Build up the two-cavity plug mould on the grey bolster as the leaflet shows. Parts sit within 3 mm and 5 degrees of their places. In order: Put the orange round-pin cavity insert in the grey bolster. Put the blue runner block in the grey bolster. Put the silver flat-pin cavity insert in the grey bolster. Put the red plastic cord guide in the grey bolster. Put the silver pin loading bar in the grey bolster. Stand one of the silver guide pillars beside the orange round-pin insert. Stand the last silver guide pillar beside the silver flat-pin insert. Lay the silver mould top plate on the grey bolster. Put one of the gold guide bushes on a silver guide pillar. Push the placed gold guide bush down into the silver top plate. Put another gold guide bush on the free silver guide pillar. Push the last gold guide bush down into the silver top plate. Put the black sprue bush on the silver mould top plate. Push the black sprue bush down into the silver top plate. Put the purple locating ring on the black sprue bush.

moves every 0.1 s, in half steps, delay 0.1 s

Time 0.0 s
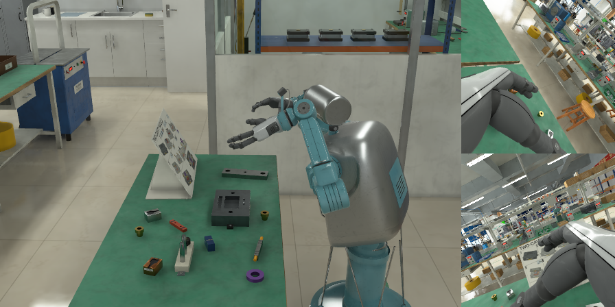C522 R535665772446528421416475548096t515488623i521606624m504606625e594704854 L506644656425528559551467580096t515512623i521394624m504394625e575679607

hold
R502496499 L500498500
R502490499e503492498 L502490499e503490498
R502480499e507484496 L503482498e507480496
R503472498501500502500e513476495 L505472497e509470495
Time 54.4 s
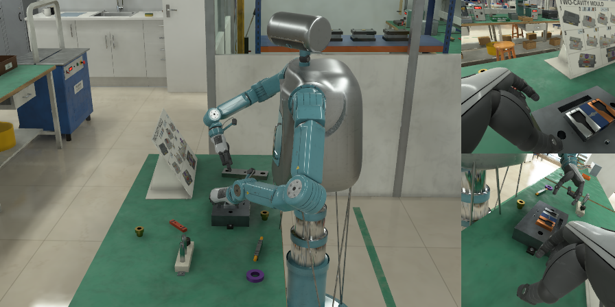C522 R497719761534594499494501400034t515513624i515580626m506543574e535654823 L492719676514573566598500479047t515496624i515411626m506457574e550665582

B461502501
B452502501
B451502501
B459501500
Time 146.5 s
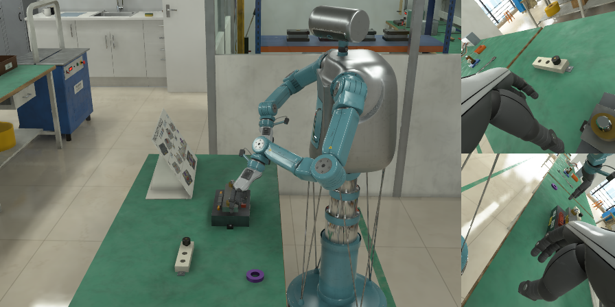C522 R538719777500600498480498402044t515517625i524576626m507577626e575655863 L503716664484598507550502587050t516497626i516408625m506457574e576670632

L444510438518490531500t500492499i500513500
L443512436516490532500t500488500i500505500
L442516439514488533500t500488500i500505500
L442520439513488532500t500499500
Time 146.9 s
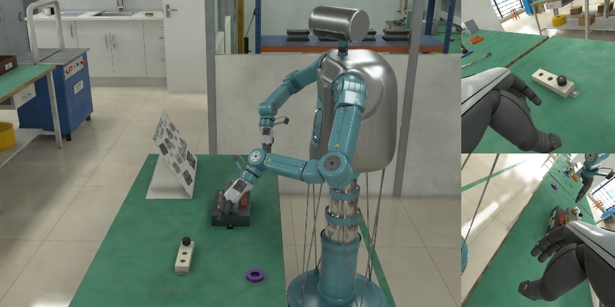C522 R538719777500600498480498402044t515517625i524576626m507577626e575655863 L490718651462591517543501590035t516490624i516423625m506457574e581667627

L441522441513490532500t500501500i500505500m500500498e500512509
L441526444514490533500t500498500i500501500m501500500e494518517
L443528452512490533500t500495500m500500501
L449534462510490529500t500495500m500500501
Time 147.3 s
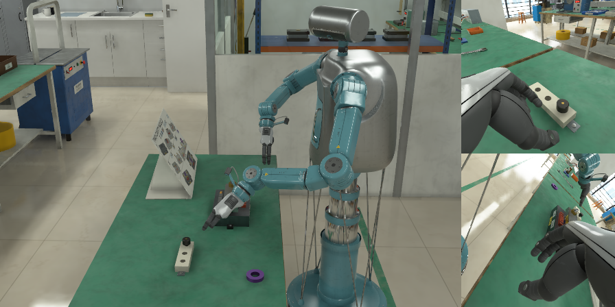C522 R538719777500600498480498402044t515517625i524576626m507577626e575655863 L477722639441578522536500593030t515486624i516427625m506457573e581669629

L465530479507494521500t500498500i500503500
L483516491t500499500m500500497
Lt500499500i500501500m500499500
Li499498500m500500501
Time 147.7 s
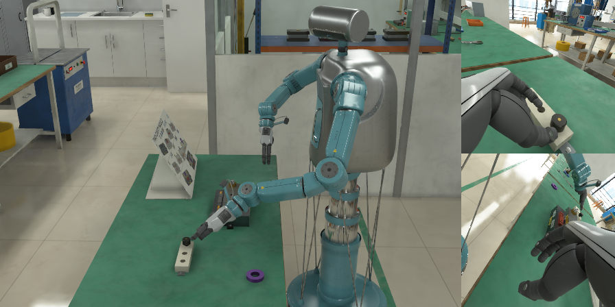C522 R537719777500600498480498402044t515517625i524576626m507577626e575655863 L469726634430567524532500595025t516482624i516428625m506457574e579674635

hold
hold
Li500499500
L491510505
L475526509500498500500t499500500
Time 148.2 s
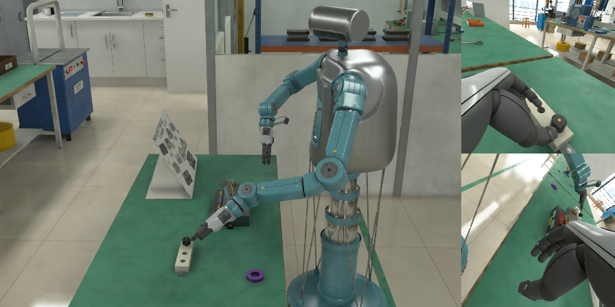C522 R538719777500600498480498402044t515517625i524576626m507577626e575655863 L468727634430567523532500595025t516481624i515426625m506457574e579674635

L463536512
L461536513
L471526510
L487512505
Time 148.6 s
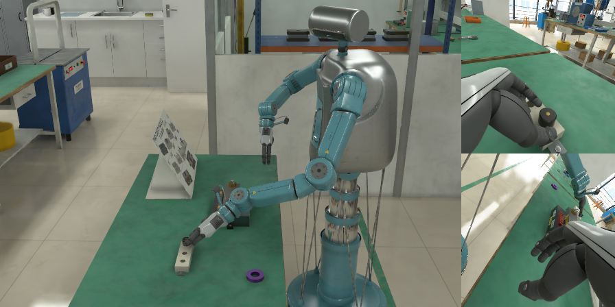C522 R537719777500600498480498402044t515517625i524576626m507577626e575655863 L461734636429567523531500595025t515481624i515426625m506457575e572678643

hold
hold
Lt500497500i500503500
Lt500492500i500508500
Lt500488500i500512500
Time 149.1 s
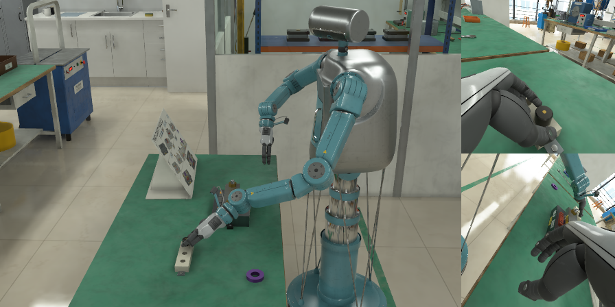C522 R538719777500600498480498402044t515517625i524576626m507577626e575655863 L460734636429567523531500595023t515480624i515427625m506457574e570678645

Lt500489500i500512500
Lt500499499i500502499
Lt501494498i502506498m500500498
Lt501488496i502512496m500500497
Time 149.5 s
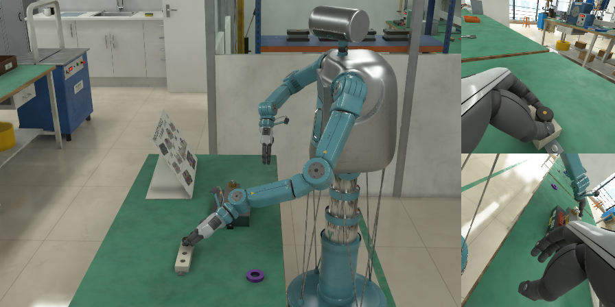C522 R538719777500600498480498402044t515517625i524576626m507577626e575655863 L460734636429567523531500595014t515474624i515434626m506457574e570678645

Lt501486496i502513496m500500497
Lt502485496i502515495m500500497
L500492500m500500497
L500482500m500500497
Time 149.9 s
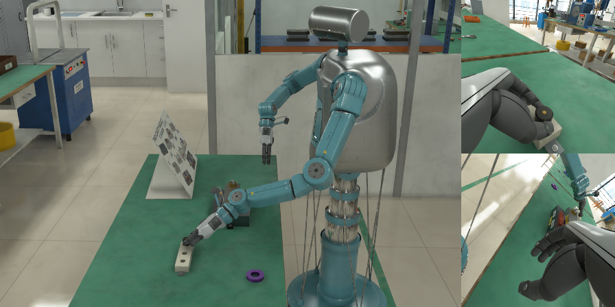C522 R538719777500600498480498402044t515517625i524576626m507577626e575655863 L461734636429567523531500595012t515472624i516435625m506456571e570678645

L500474500m500500497
L503468505500502500500
L516458528500512500500m500500497e523484464
L532452556500522500500e538478450
